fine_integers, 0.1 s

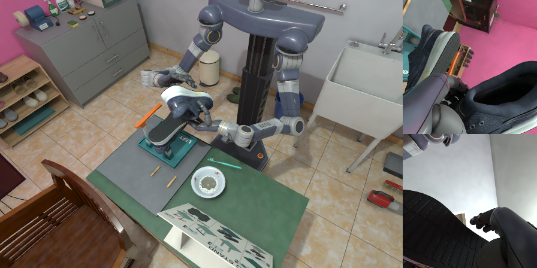R 487 -40 411, 40 89 -22, -59 43 69, 96, tips 15 -10 123, 21 105 125, 4 105 125, -12 106 122, -28 104 102. L 507 15 381, -16 -81 56, -54 55 63, 66, tips 16 -7 125, 21 -87 125, 4 -89 125, -13 -91 122, -28 -90 109. Base. Camera 954 459 1039, -45 -40 -80, -62 78 -5
48680,-4033,41086,-3732,19783,13305,9600,1487,-1036,12316,2115,10454,12462,402,10539,12543,-1203,10570,12160,-2758,10447,10212,50655,1453,38135,8839,-4263,4582,6616,1571,-690,12457,2109,-8717,12543,388,-8895,12521,-1282,-9142,12159,-2817,-8965,10915,0,0,0

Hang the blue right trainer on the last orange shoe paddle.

49103,-3083,40925,-3733,19783,13302,8457,1483,-97,12475,2115,9954,12562,402,10105,12545,-1205,10157,12155,-2756,10094,10382,50652,1448,38194,8817,-4256,4586,5107,1686,-4297,11847,2109,-6791,12369,411,-7697,12324,-1272,-8658,12170,-2766,-8867,10962,-22,9,1
